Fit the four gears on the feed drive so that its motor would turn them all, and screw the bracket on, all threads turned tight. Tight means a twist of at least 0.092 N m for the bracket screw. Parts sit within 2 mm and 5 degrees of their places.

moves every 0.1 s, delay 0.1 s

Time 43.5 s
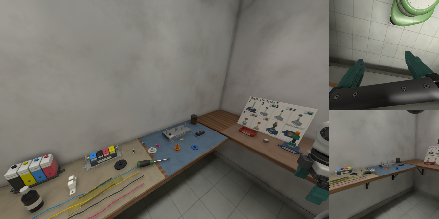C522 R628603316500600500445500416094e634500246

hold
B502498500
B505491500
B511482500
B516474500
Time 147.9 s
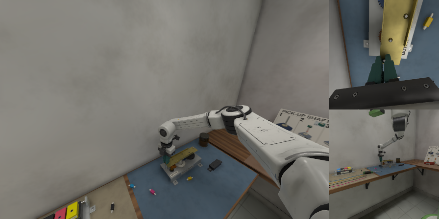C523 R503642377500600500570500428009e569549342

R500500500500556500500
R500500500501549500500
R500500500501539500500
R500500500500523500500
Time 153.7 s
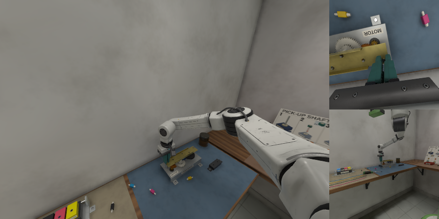C523 R502641377500600500412500452009e570551341

R500500499500555500500
R500500499500558500500e502501499
R500500499500558500500
R500500499500558500500
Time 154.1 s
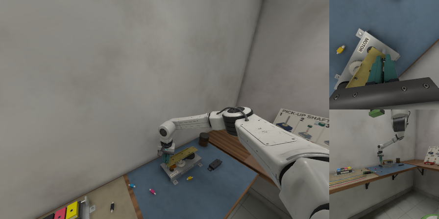C523 R503641377500600500404500529009e570550341

R500500499500558500500
R500500499500558500500
R499500499500558500500
R499500500500558501500
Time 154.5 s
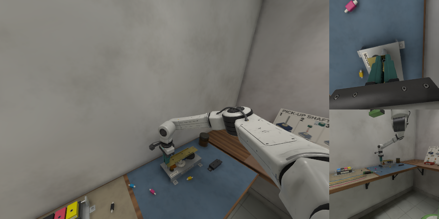C523 R503641377500600500467500594009e570550341

R499500500500558501500
R499500500500558500500
R499500500500558500500
R499500500500557500500e501502499
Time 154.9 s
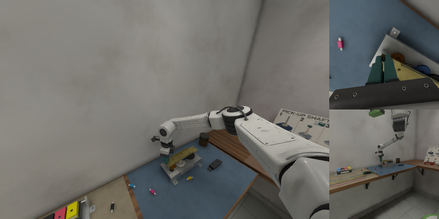C523 R503641377500600500538500592009e570550342

R499500500500557500500
R499500500500558500500
R499500500500558500500
R499500500501558500500
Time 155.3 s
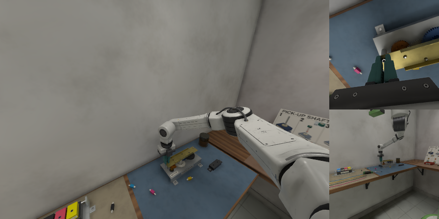C523 R503642377500600500594500534009e570551341

R500500500501558500500
R500500500500558500500
R500500500500558500500
R500500500500558500500
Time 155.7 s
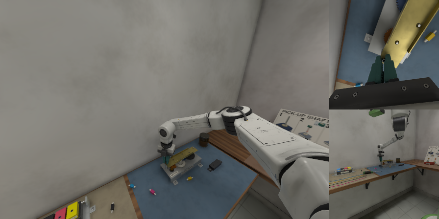C523 R502642377500600500583500444009e569550342

R500500500500558500500
R500500500500558500500
R500500500500553500500
R500500500500545500500
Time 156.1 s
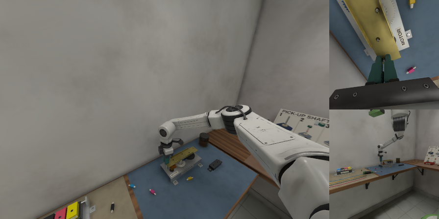C523 R502642377500600500525500403009e569549342

R500500500500532500500
hold
R500500500500504500500
hold
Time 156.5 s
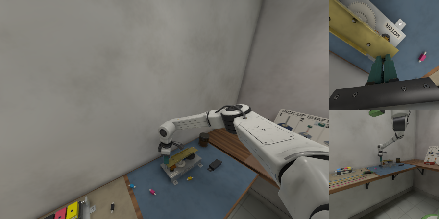C523 R502642377500600500488500401009e569548342

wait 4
R501501500
hold
hold
R501501500500500500510
R500501500500500500508
hold
hold
hold
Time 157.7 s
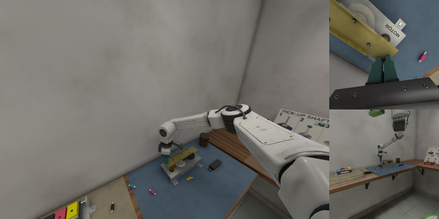C523 R502642377500600500488500401013e569548342

hold
R500500499500492500500
R501500499500478500500
R500500500500463500500
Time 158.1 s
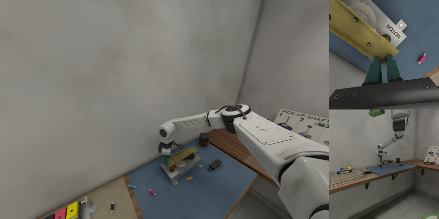C523 R503642377500600500502500400017e569548342

R500499500500451500500
R499499500500444500500
R500499500500442500500
R500500500501442500500
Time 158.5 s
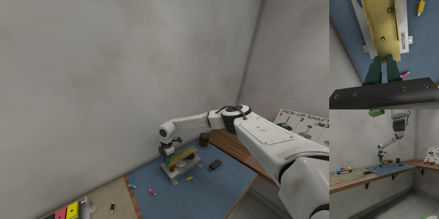C523 R502642377500600500570500429017e569549342

R501500500501442500500e503505499
R500499500500442500500
R500499500500443500500
R500500500500443500500
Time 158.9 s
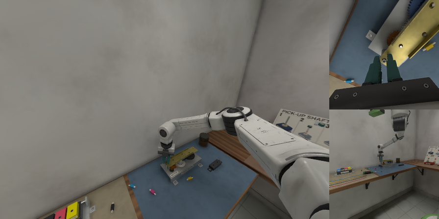C523 R502642377500600500600500504017e570550341

R500500500500442500500
R500500500500442500500
R500500500500442500500
R500499500500442500500
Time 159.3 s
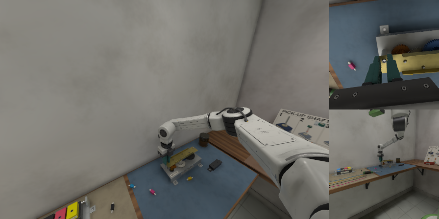C523 R502642377500600500572500569017e570551341

R500499500500442500500
R500499499500442500500
R500500499500442500500
R500500500500442500500
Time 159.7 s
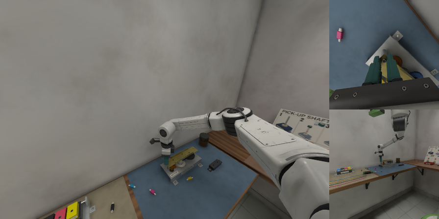C523 R502642377500600500497500600017e570551341

R500500500500442500500
R500499500500442500500
R500499500500442500500
R501500500500442500500
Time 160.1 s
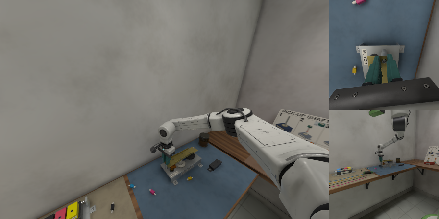C523 R502642377500600500424500565017e570551341

R501500500500442500500
R500500500500443500500
R500499500500443500500
R500500500500447500500
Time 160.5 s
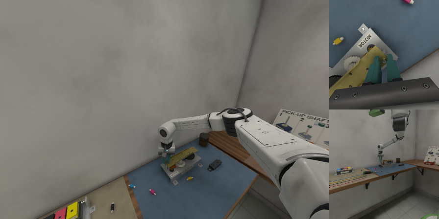C523 R503642377500600500403500477017e570552341

R500500500500454500500
R500500500500468500500
R500499500500485500500
hold
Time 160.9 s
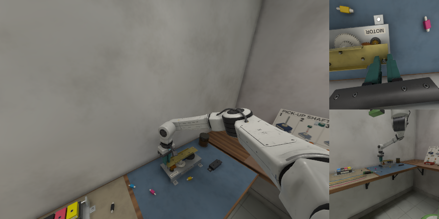C523 R503642377500600500424500435017e570552341

hold
hold
R500500499500500500483
hold
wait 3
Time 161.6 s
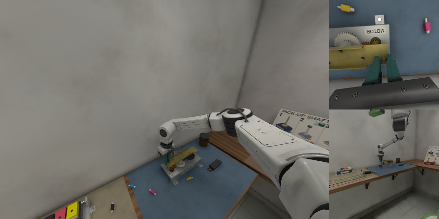C523 R502642377500600500424500435017e570552341

hold
hold
hold
R500499500500508500500
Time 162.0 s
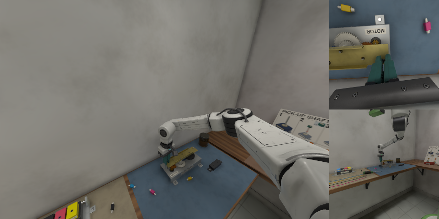C523 R503642377500600500424500435009e570552341

R500499500500522500500
R500499500500537500500
R500499500500549500500e501502500
R500499500500555500500
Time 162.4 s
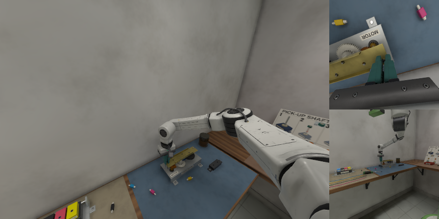C523 R503642377500600500405500468009e570551341

R500499500500557500500
R500499500500558500500
R500499500500558500500
R500499500500558500500
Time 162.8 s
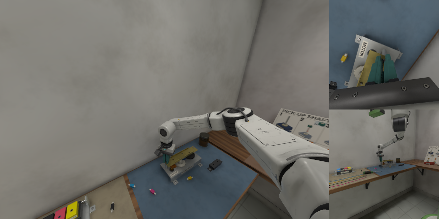C523 R503641377500600500418500557009e570551341

R500499500500558500500
R500499500500558500500
R500499500500558500500
R500499500500558500500
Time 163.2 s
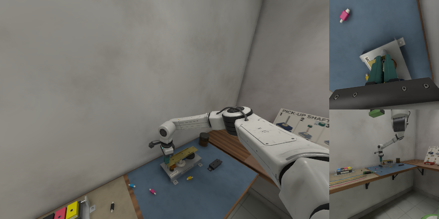C523 R502641377500600500477500597009e570550341

R500499500500558500500e502501499
R500499499500558500500
R500499499500558500500
R500499499500558500500
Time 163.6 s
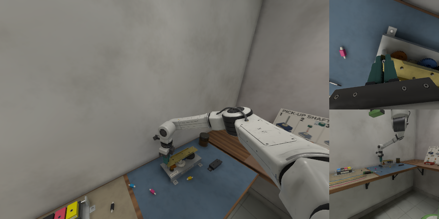C523 R502641377500600500565500576009e570550341

R500499499500558500500
R500499499500558500500
R500499499500558500500
R500499499500559500500
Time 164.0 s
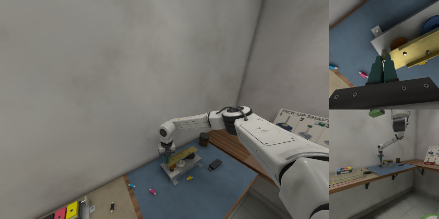C523 R503641377500600500599500515009e570550341

R500499499500560500500
R500499499500560500500
R500499499500559500500
R500499499500559500500
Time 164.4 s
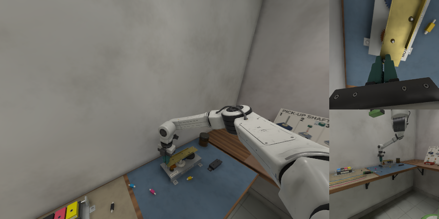C523 R503641377500600500577500436009e569549342

R500499499500559500500e500501500
R500499499500554500500
R500499499500547500500
R500499499500533500500
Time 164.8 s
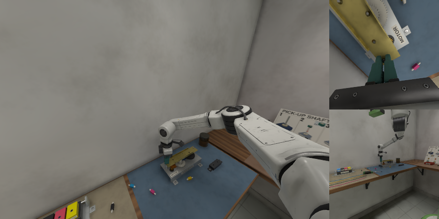C523 R503642377500600500511500401009e569549342

R500499499500517500500
hold
R500499500500501500500
hold
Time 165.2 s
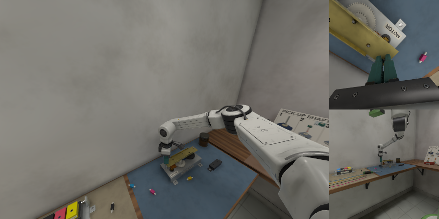C523 R503642377500600500488500401009e569549342

R500499500500500500510
R500499499500500500508
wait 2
R500499500
hold
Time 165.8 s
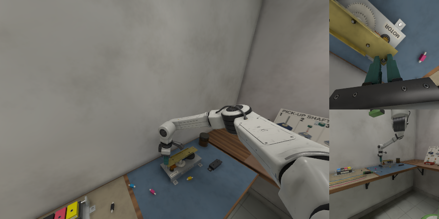C523 R502641377500600500488500401017e569549342

R500500500500498500500
R500500500500485500500
R500500500500470500500
R500499500500456500500
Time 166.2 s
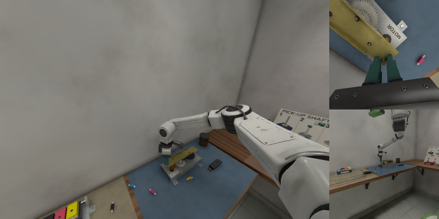C523 R502641377500600500502500400017e569549342

R500499500500448500500
R500499500500444500500
R500499500500442500500
R500499500500442500500
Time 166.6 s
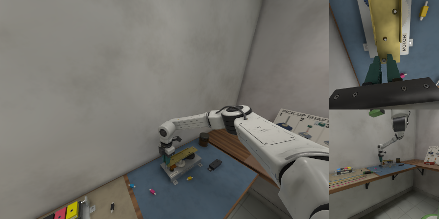C523 R502641377500600500570500428017e569549342

R500500500500442500500
R500500500500442500500
R500499500500442500500
R500499499500442500500
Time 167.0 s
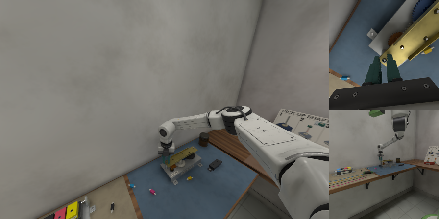C523 R502641377500600500600500504017e569550342

R501500499500442500500
R501500500500442500500
R500500500500442500500
R500500500500442500500
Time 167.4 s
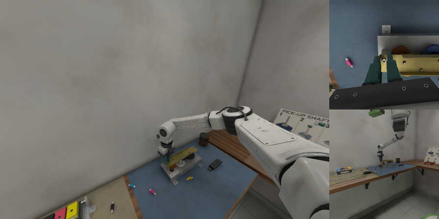C523 R503641377500600500564500577017e570550341

R500500500500442500500
R500499500500442500500
R500499500500442500500
R500500500500442500500
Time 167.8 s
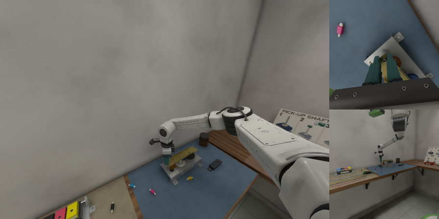C523 R502641377500600500486500599017e570550341

R500500500500443500500
R500500500500443500500
R500499499500442500500
R500499499500442500500
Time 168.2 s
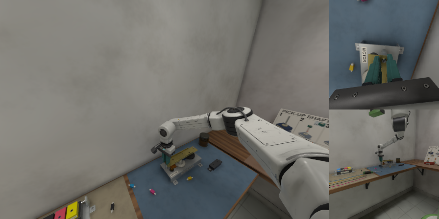C523 R503641377500600500418500557017e570551341

R500499500500442500500
R500500500500442500500
R500500500500443500500
R500500500500451500500
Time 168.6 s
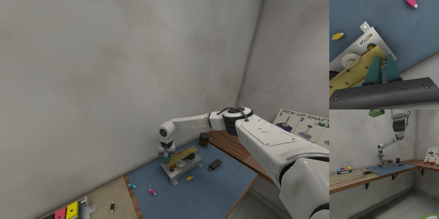C523 R502641377500600500406500467017e570551341

R500500500500461500500
R500500500500477500500
hold
hold
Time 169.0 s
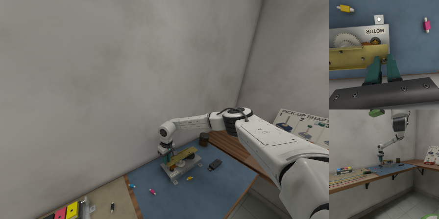C523 R502641377499600500424500435017e570551341

hold
R501499500500500500483
hold
hold
hold
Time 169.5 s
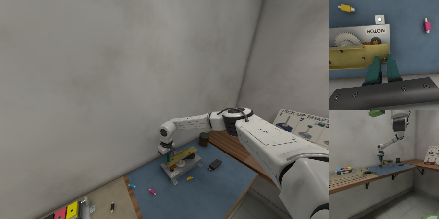C523 R503641377499600500424500435017e571551341

hold
hold
hold
hold
R500500500500509500500
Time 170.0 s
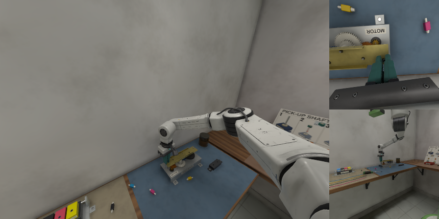C523 R503641377499600500424500435008e571551341

R500500500500525500500
R500500500500540500500e500502500
R500500500500551500500
R500500500500556500500
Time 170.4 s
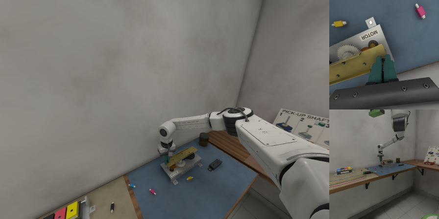C523 R503641377500600500404500471008e571551341

R500500500500558500500
R500500500500558500500
R500500500500558500500
R500500500500558500500
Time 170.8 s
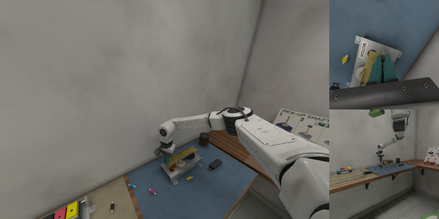C523 R502641377500600500420500560007e570550341

R500500499500558500500
R500500499500558500500
R500500499500558500500e502502499
R500500499500557500500
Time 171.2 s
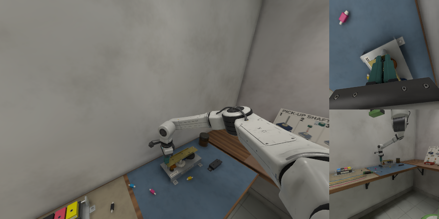C523 R502641377500600500481500598007e570550341

R500500499500557500500
R500500499500558500500
R500499499500558500500
R500499499500558500500
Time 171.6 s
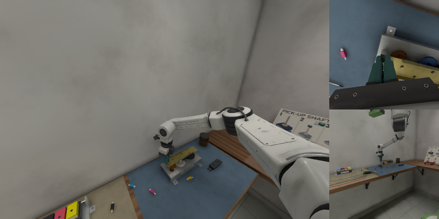C523 R503641377500600500559500580007e570550341

R500499499500558500500
R500499499500558500500
R500499499500558500500
R500499499500558500500
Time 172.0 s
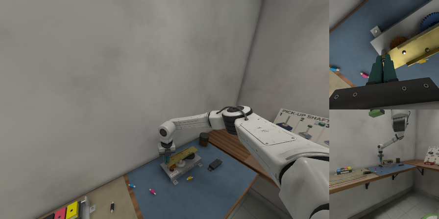C523 R503641377500600500600500510007e570550341

R500499499500558500500
R500499499500558500500
R499499500500558500500
R499499500500552500500e501501499
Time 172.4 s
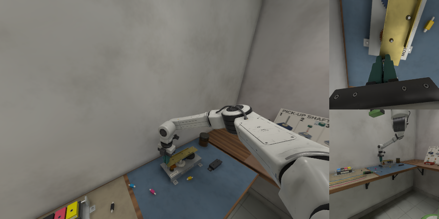C523 R503641377500600500574500433007e569549342

R500499500500542501500
R500499500500528501500
R500499500500513500500
hold
